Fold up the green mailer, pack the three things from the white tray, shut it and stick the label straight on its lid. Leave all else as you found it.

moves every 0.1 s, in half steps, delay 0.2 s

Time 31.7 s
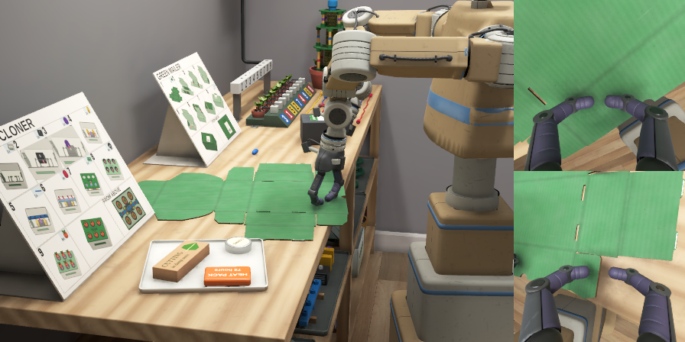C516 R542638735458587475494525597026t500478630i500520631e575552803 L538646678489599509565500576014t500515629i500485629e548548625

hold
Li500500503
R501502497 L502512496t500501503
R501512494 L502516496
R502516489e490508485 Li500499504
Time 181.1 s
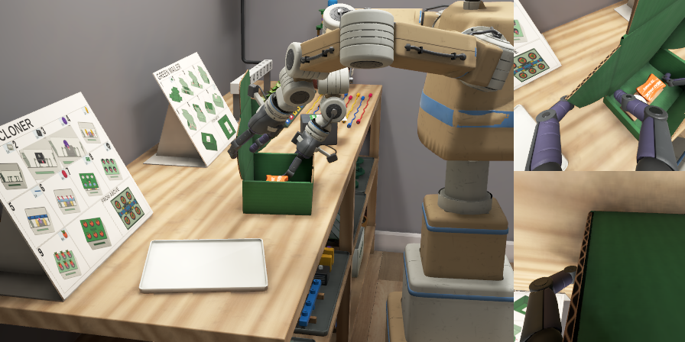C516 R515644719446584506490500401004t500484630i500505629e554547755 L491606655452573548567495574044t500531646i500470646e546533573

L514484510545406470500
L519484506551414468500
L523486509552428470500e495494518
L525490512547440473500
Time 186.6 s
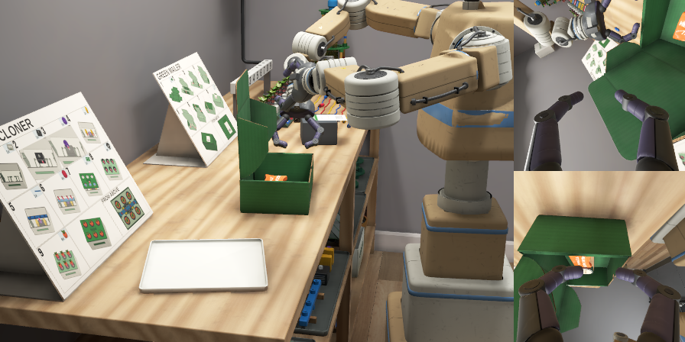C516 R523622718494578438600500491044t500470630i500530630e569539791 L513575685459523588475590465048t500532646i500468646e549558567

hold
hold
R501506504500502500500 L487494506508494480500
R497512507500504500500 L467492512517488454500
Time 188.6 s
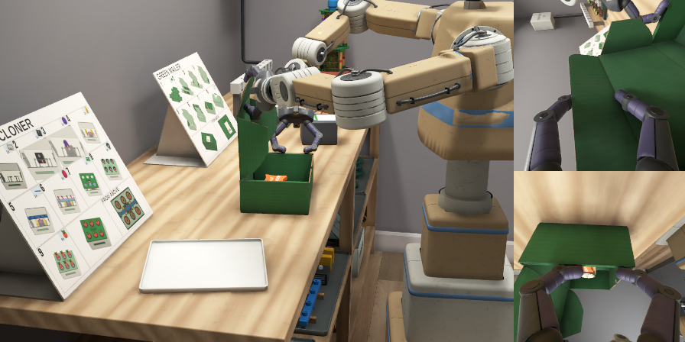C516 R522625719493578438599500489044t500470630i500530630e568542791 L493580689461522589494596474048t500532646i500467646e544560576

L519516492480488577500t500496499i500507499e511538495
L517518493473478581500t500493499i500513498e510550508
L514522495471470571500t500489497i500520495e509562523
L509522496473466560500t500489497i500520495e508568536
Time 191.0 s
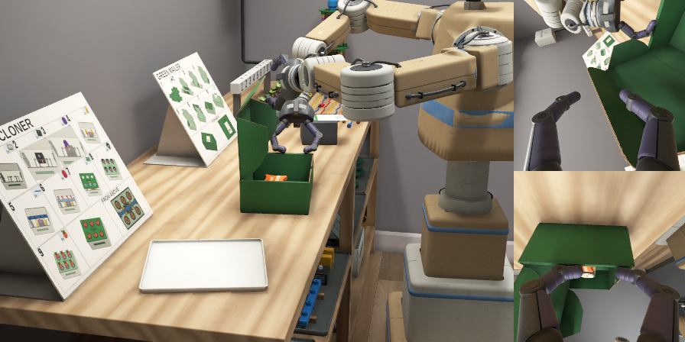C516 R522625719493578438599500489043t500470630i500530630e569542791 L509572688463525590483593467063t500541646i500462647e547555570

L486450536441542545500
L467476540438544547500
L449502542438544547500
Ri500501504 L440516543439544546500
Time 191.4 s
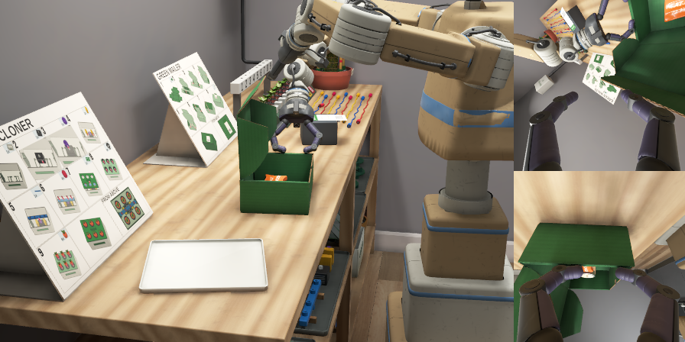C516 R522625719493578438599500489043t500470630i500530630e569542791 L511561693477551583445564446066t500542646i500459647e544532580

L437524543439544546500
L439528542441542545500
Ri500501503 L449530539445538544500
Rt500496503 L469532533452532540500t500499500i500502500
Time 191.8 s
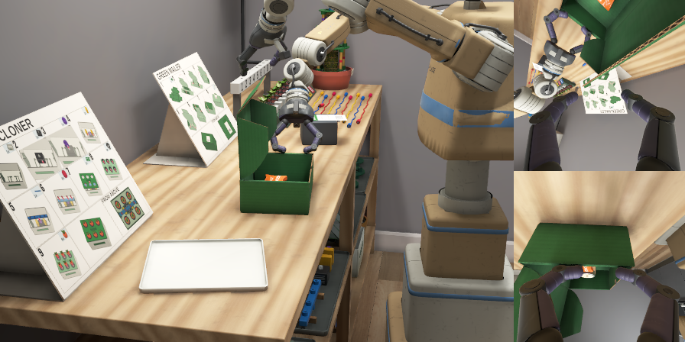C516 R522625719493578438599500489043t500470630i500530631e569542791 L497566701481578560413514453066t500542646i500459647e544515609

R503520505503502501500 L508528519470524530500t500495500i500507500
L547522505489518520500t500491499i500512498e505478482
L566524494497518509500t500500501i500499500
L573528494499520503500t500503500i500494500
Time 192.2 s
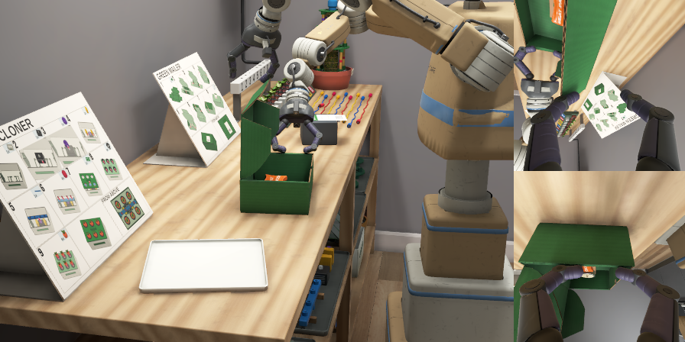C516 R522625719493578438599500489043t500470630i500530631e569542791 L495573707471586541405481475060t500539646i500463647e551512634

Ri500502503 L578538498500524500500i500491501
Rt500495502 L578550498500526500500i500492501
L574556498502526499500i500493501
L565560499501526497500i500493500
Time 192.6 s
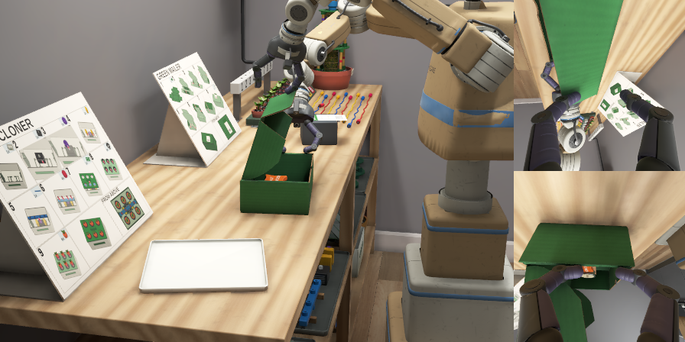C516 R522625719493578438599500489043t500470630i500530631e569542791 L511580706476586545403477491060t500540646i500463646e549509624

R503520505 L553562500499524498500e485524496
L540556502500518500500e488522501
L529552500500510500500
L516546499i500499500
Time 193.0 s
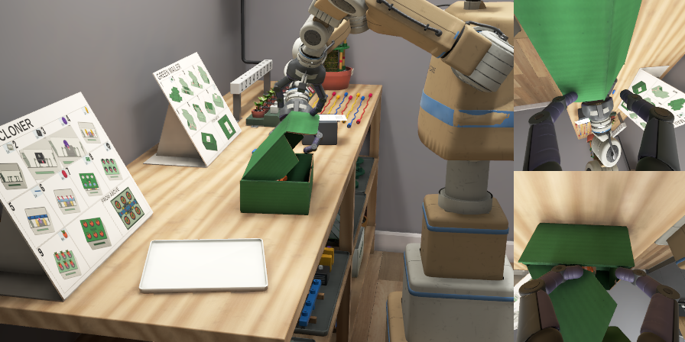C516 R522625719493578438599500489044t500469630i500530630e569542791 L524593706484586549403478509066t500540646i500458646e546514620

Ri500503503 L504542499
L497538499i500501501
L491530501501500504500i500503501
Ri500503504 L484520501501500509500i500505500
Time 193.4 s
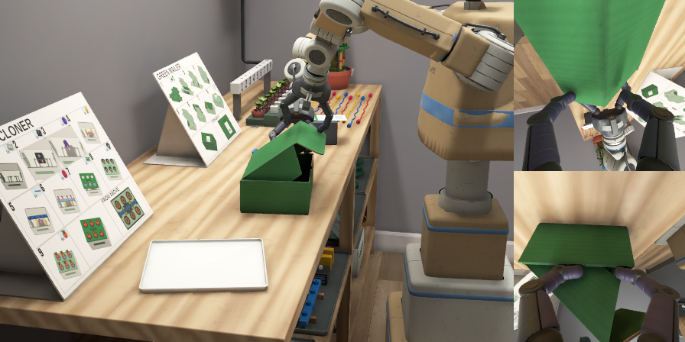C516 R522625719493578438599500489044t500469630i500530630e569542791 L527604706486586549403478511068t500540646i500455646e543519621

L484516501500500510500i500505500
L484516501500500510500t500499500
L487514502501500512500t500497500
Rt500496503i500504504 L491514501502498513500t500494500i500509500
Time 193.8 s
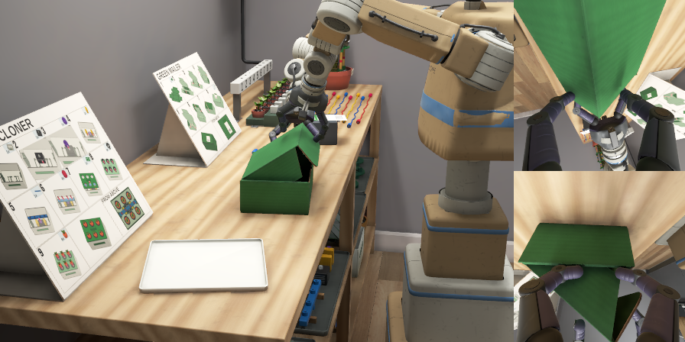C516 R522625719493578438599500489044t500469630i500530630e569542791 L524609707482585549404473512070t500540646i500454647e542523623

L500516500501498516500
L504514499501500519500
L504512499501500516500
L502508499502500513500
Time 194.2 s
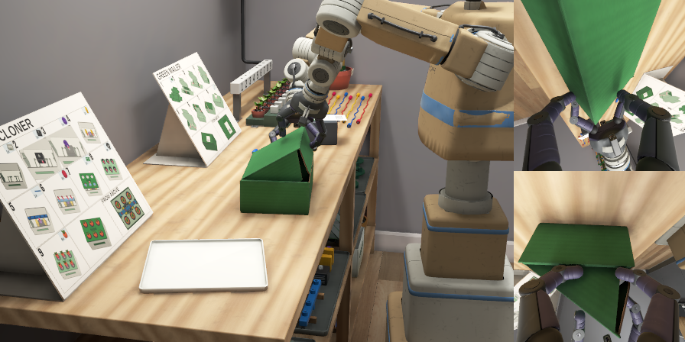C516 R522625719493578438599500489044t500470630i500530630e569542791 L523612707474583550407464511062t500535646i500456646e542525624

L502504499t500504500
Li500507500
Li500507500
Ri500504505 Li500507500
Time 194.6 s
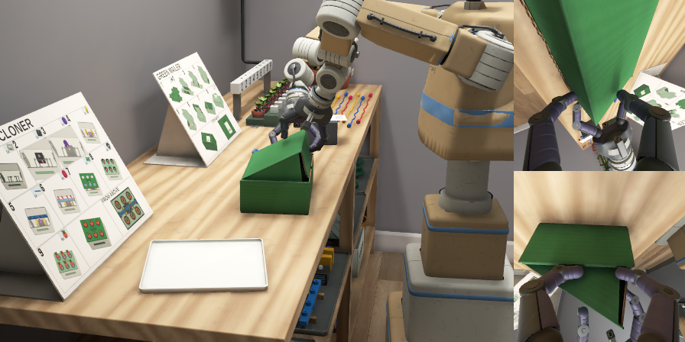C516 R522625719493578438599500489044t500470630i500530630e569542791 L523614707468580551410458511062t500536646i500458646e542526626

Li500508500
L502504499501498504500i500508500
L504510499500498507500i500509500
L507512500e503500512
Ri500505505 L506512498501498502500i500507500
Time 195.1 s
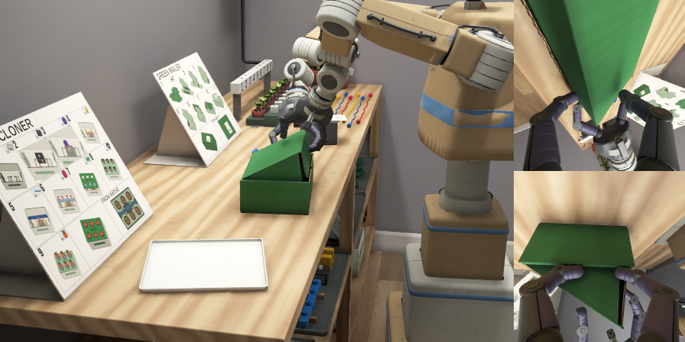C516 R522625719493578438599500489043t500470630i500530630e569542791 L524614707467580551410457511061t500538646i500460646e542526626

Ri500505504 L506508498501498497500
L506506498500500493500i500504500
L504504499498500489500i500503500
Ri500505504 L504504499497500488500i500502500
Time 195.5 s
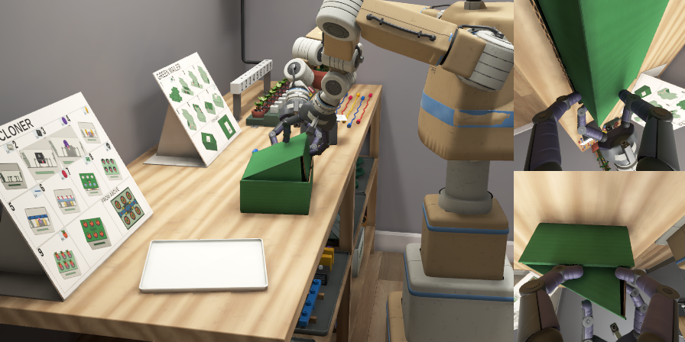C516 R522625719493578438599500489043t500470630i500530631e569542791 L525617706466579551411456510057t500538646i500465647e542527627

R505510504 L504504499499500484500i500501500
R507498507502498499500t500504502i500496503 L506506498499500481500
R513476530t500503500i500498500 L507506500498500475500t500498501i500497500
R527452557t500506497i500492496 L509506499497502468500i500496500
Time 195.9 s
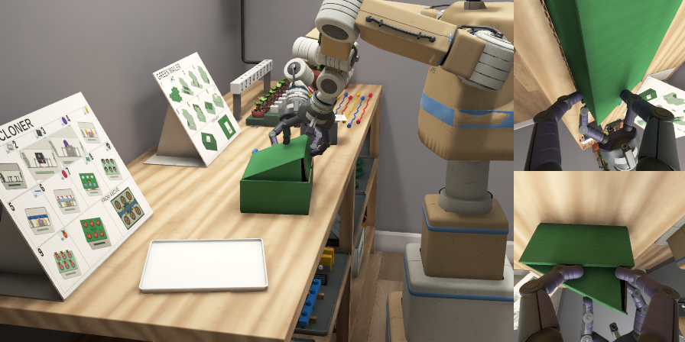C516 R522625719493578438599500488043t500469631i500530631e569542791 L526618706474583550407464510057t500540646i500466647e541528626

R552444569499500503500t500509495i500487493 L509506499500502464500
R570452578500498507500t500509496i500487494e587486574 L508508497501500463500
R566470593501494519500t500502501i500497502e604512579 L505510497501500463500
R549486604500492532500t500499503i500500504 L502510496502500464500t500498500
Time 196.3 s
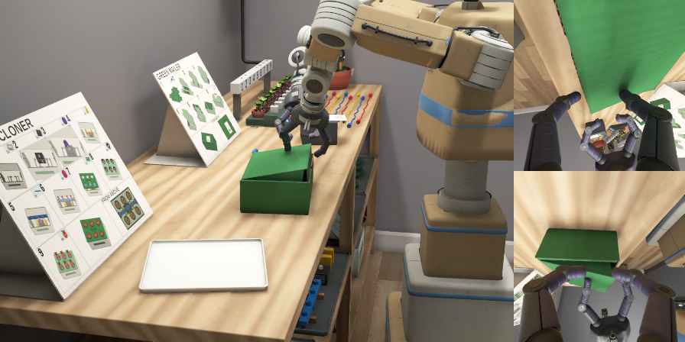C516 R528618730493578438599501489030t500476629i500522629e577536800 L527620706492587549402485511059t500539647i500463647e539531623

R540496613500490539500t500499503 L501508497503500472500
R536500613503488539500t500500501i500501501 L501502497503500483500t500498499
R533500613503488539500t500503499i500495498 L502498496502500492500
R532500611501490540500t500503500i500499500 L503494498
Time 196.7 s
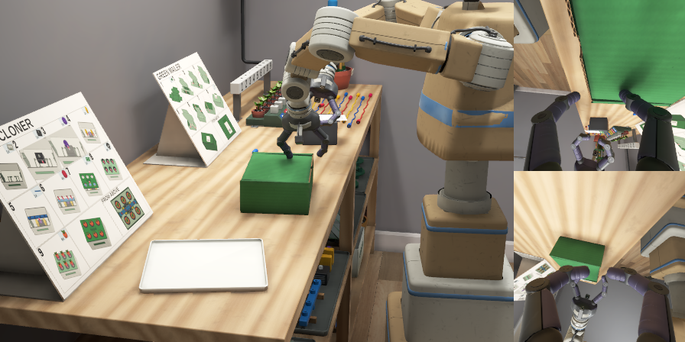C516 R539614753479575437597522494023t500479630i500518630e604541816 L528622706514585551401510510059t500538646i500463647e538537622

R533500613501490540500t500502500i500501500 L503486498
R533500608503490539500i500502501 L501476494501502502500t500495500i500505500
R527500590501490533500 L494456477501506504500
R518498563501492523500 L484440455501512512500t500495500i500505500
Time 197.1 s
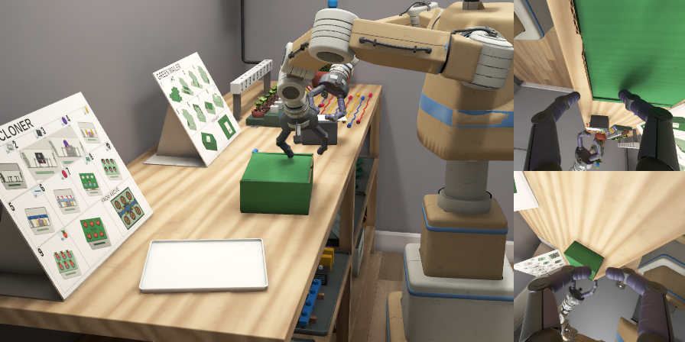C516 R545614778462566435586551501018t500481630i500516630e627550820 L528620706517584551401514511058t500537646i500463647e538538621

R509498530502496513500 L468452425502528525500t500496500i500505500e507446447
L458476403506542537500t500496500i500505500e509454438
L452486394505548543500t500496500i500505500
L450486391503548544500t500496500i500505500e512478424
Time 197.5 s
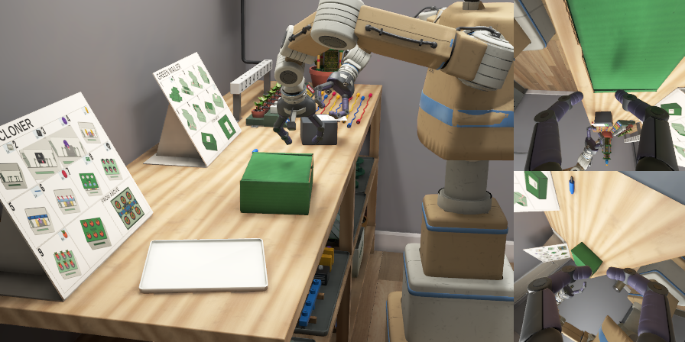C516 R549614793453558433575566505020t500481630i500518631e634552820 L524611697514585550402503522047t500532646i500468647e539528613

L451486393505546543500t500496500i500505500e510498418
L451488393505548543500t500496500i500505500e512512414
L451488393503548544500t500496500i500505500e517514418
L450488394503548544500t500496500i500505500e522516422
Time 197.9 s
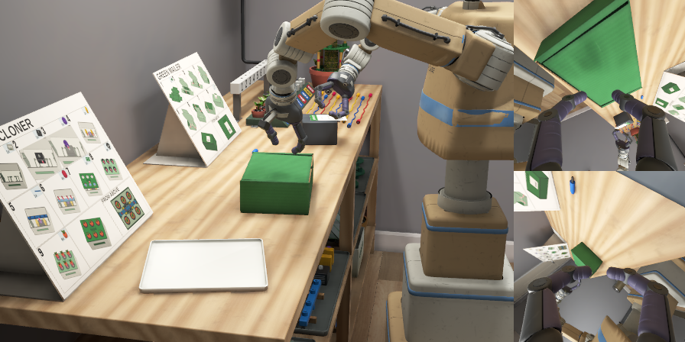C516 R549614793453558433575566506020t500481630i500518631e634552820 L513608674504586550420472554037t500527646i500474647e541523595

L449488392504548545500t500496500i500505500e524520428
L452488397505548543500t500496500i500505500e525520437
L463490417502538535500t500496500i500505500e518520456
L474494440502526525500t500496500i500505500e512512475
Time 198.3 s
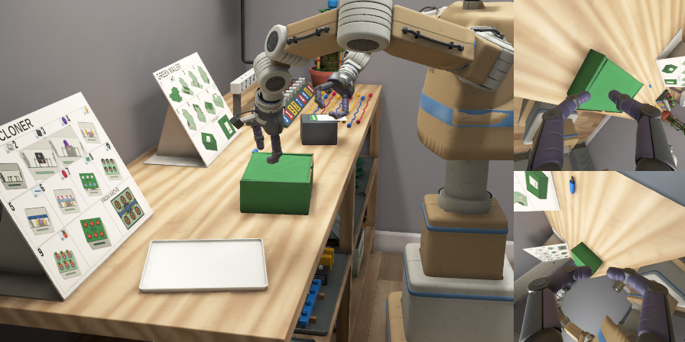C516 R549614793453558433575566506020t500481630i500518631e634552820 L501606650494584554458449575026t500522646i500479647e547527576

L486496466502514513500t500496500i500505500e505506489
Lt500496500i500505500
L502498499498502501500t500496500i500505500
Lt500496500i500505500
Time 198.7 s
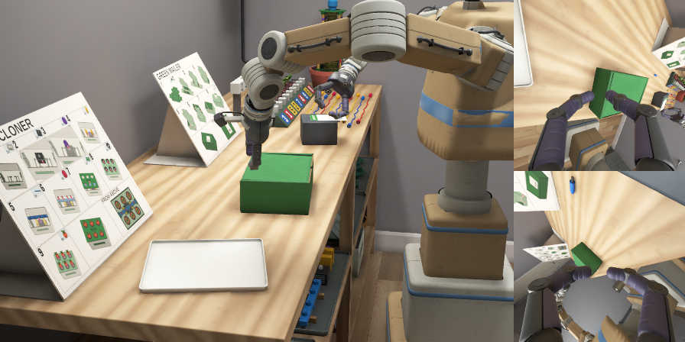C516 R549614793453558433575566506020t500481630i500518631e634552820 L495604636490581557485442580015t500517646i500485647e550529568

Lt500496500i500505500
Lt500496500i500505500
Lt500496501i500505500
Lt500496501
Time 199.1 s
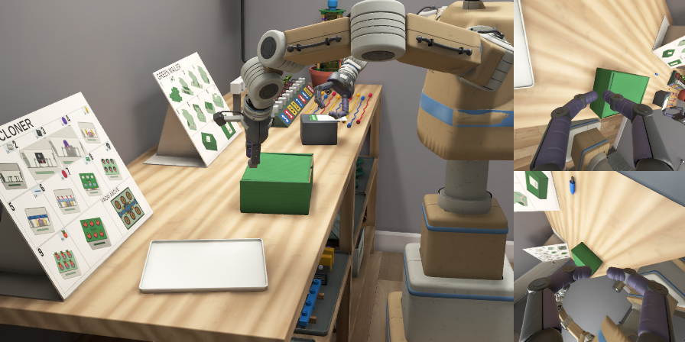C516 R549614793453558433575566506020t500481630i500518631e634552820 L495604636490582557486443581005t500512646i500491647e550529569

R502494496 L502498496t500495500
Lt500496498i500507497
R501496497 Lt500496498i500507497
hold
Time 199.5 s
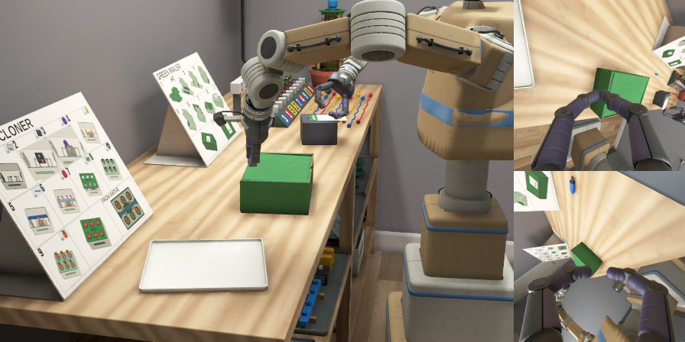C516 R549614793453558433575566506020t500481630i500518631e634552820 L495604636490582557486443581000t500508647i500493648e550529569

Lt500496498i500507497
B499496497
B497485489
L503496501t500497498i500506497 B494472479
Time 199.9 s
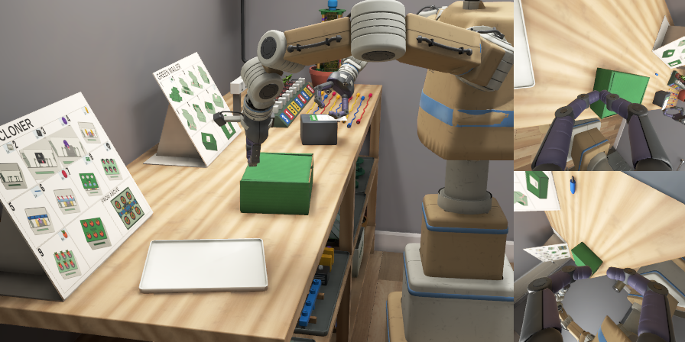C516 R548614793453558433575566506020t500481630i500518631e634552820 L495604636490582557486443581000t500507646i500494647e550529569

B491463473
B491460470
Li500505498 B492464473
B494475481
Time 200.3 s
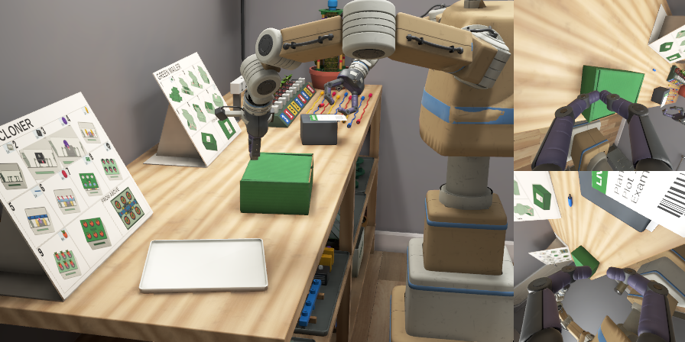C516 R559614807450558436575566502020t500481630i500518631e646552830 L496604654493582557490442581000t500508646i500495647e548529584

B497488491
Lt500497499
hold
hold
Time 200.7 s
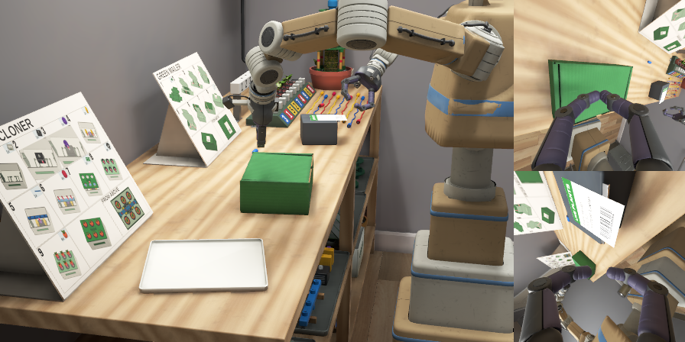C516 R571614822446558439575566497020t500481630i500518631e659552839 L500604673496582557495443582000t500508646i500495647e547529598

hold
Li500504498
hold
Lt500497498
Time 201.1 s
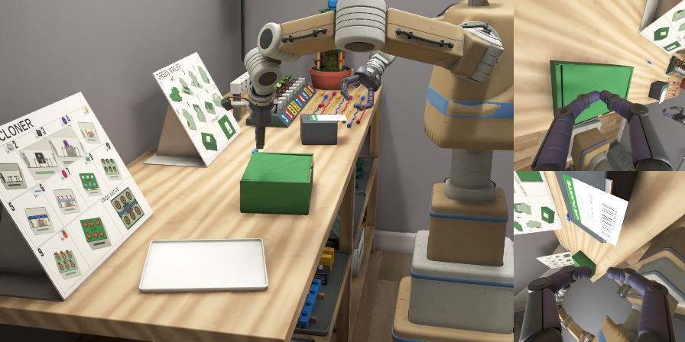C516 R571614821446558439575566497020t500481630i500518631e658552839 L499604672497582557495443582000t500508646i500495647e547529599

hold
hold
Lt500498499
hold
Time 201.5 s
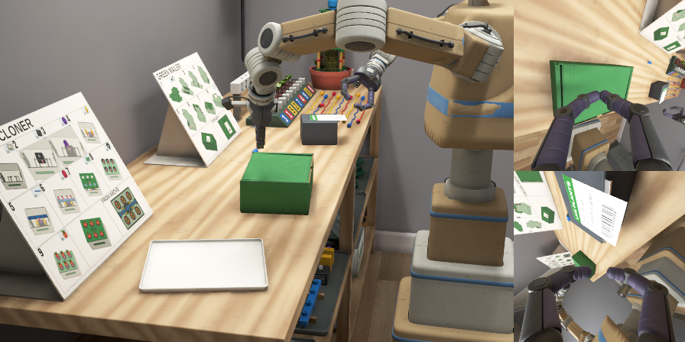C516 R571614821446558439575566497020t500481630i500518631e658552839 L499604672497582557495443582000t500508645i500495646e547529599

hold
hold
Re496492501
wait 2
Re498500501
Re498498501
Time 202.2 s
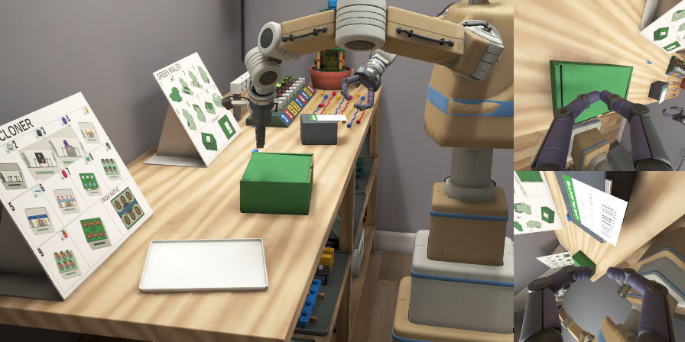C516 R571614821446558439575566497020t500481630i500518631e658551839 L499604672497582557495443582000t500508645i500495646e547529599

Re497496502
Re497496502
Re497496502 Li500503498
Re497496502
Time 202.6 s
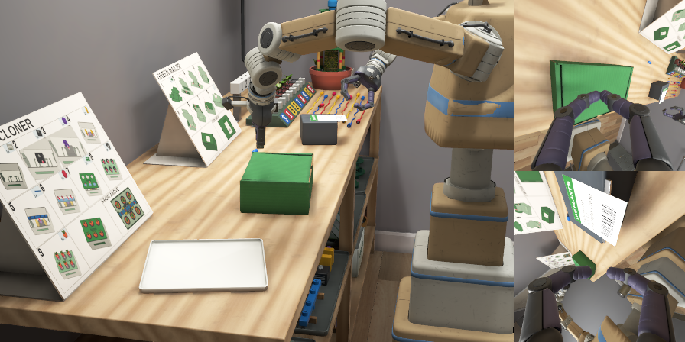C516 R571614821446558439575566497020t500481630i500518631e658551839 L499604672497582557495443582000t500508645i500495646e547529599

Re497496502
Re497498502 Lt500498499
Re497498502
Re497498502
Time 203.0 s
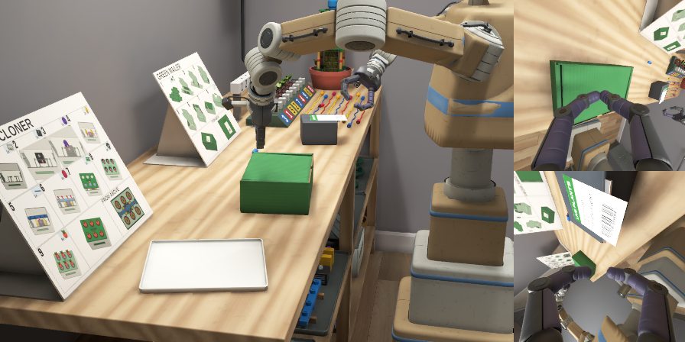C516 R571614821446558439575566497020t500481630i500518631e658550839 L499604672497582557495443582000t500508645i500495646e547529599

Re497498502
Re497498502
Re497498502
R504498502502498506500e500496500
